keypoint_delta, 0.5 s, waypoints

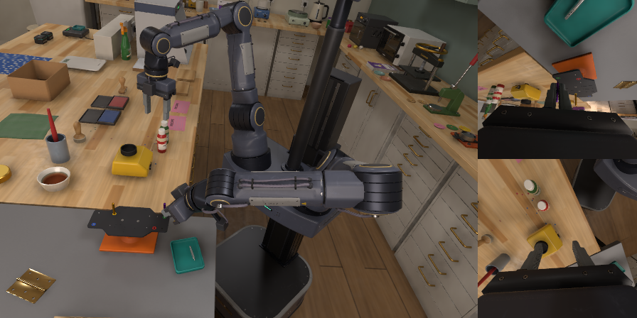R -197 488 873, 0 100 -1, 92 0 -40, 60. L -103 606 565, -58 75 33, -49 0 -87, 5. Camera 702, 8 59 81, 99 -14 0

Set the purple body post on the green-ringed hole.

R500500500 L500504499503500505498500497
